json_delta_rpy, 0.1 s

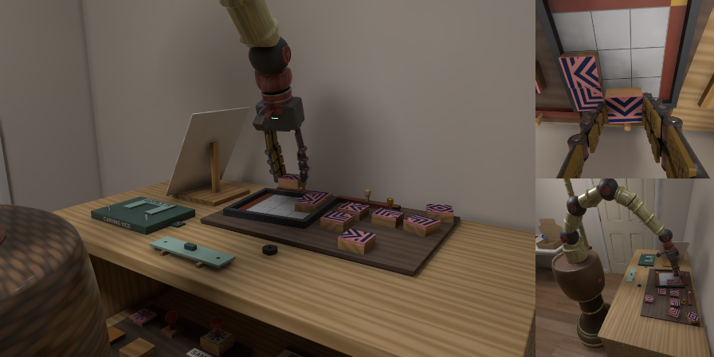R 766 174 89, 33 8 -94, -26 96 -1, 49. Base. Camera 14 -480 319, 70 68 -24, 69 -72 -1

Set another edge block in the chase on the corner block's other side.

{"arm": {"position": {"x": 0.3, "y": 2.1, "z": -2.9}, "grip": 0.33}}
